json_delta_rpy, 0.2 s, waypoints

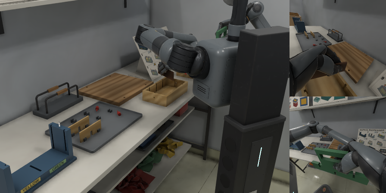R 318 -158 353, -36 56 -75, 84 54 0, 6, tips 17 34 124, 24 57 125, 6 57 125, -13 55 121. L 563 44 148, 71 13 -69, 18 -98 0, 0, tips 17 -39 124, 24 -55 124, 6 -54 125, -13 -55 121. Base. Camera -870 828 708, 82 -39 -41, -42 -91 1

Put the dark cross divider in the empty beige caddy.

{"right": {"position": {"x": 0.1, "y": -0.3, "z": 0.5}, "rotation": {"roll": 0.8, "pitch": -0.1, "yaw": 0.3}, "grip": 0.00, "thumb": {"thumb_x": 2.9, "thumb_y": 27.9, "thumb_z": -11.1}, "index": {"index_x": -1.0, "index_y": -17.6, "index_z": -7.2}, "middle": {"middle_x": 0.0, "middle_y": -6.2, "middle_z": -3.0}, "ring": {"ring_x": 0.1, "ring_y": -4.7, "ring_z": -2.1}}, "left": {"position": {"x": -11.5, "y": 10.9, "z": 1.6}, "rotation": {"roll": 0.0, "pitch": 0.1, "yaw": 16.1}, "thumb": {"thumb_x": 3.1, "thumb_y": -27.2, "thumb_z": -12.1}, "index": {"index_x": -1.0, "index_y": 17.9, "index_z": -8.7}, "middle": {"middle_x": 0.0, "middle_y": 10.5, "middle_z": -5.1}, "ring": {"ring_x": 0.0, "ring_y": 1.6, "ring_z": -0.6}}}
